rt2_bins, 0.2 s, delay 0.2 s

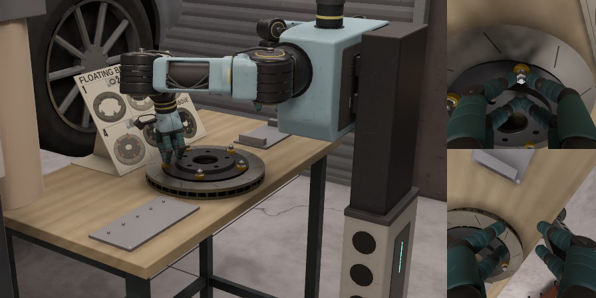R 331 -224 1007, -4 9 -99, -89 -45 -1, 39, tips 19 -28 131, 19 28 131, -19 27 131, -19 -28 131. L 467 62 912, -6 -9 -99, 84 -54 0, 6, tips 19 11 130, 19 -12 130, -19 -6 128, -19 4 128. Base. Camera -565 1375 1546, 52 -78 -35, -84 -55 0

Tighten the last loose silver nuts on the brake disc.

0 128 128 128 128 128 128 165 128 128 128 128 128 128 128 128 128 128 128 128 128 128 128 128 128 128 255 128 136 133 128 117 138 128 118 136 128 138 136 128 128 128
